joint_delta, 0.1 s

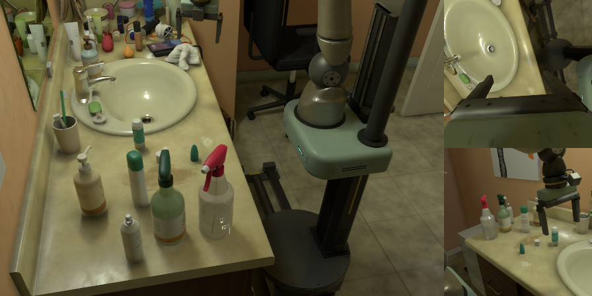R joints 14 2 -14 113 -5 60 -100, 397 -211 263, 3 -12 -99, -96 27 -7, 110. Torso joints 537. Camera 604 1031 846, -18 -75 -64, -98 21 2

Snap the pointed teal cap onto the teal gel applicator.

R500500500500500500500492
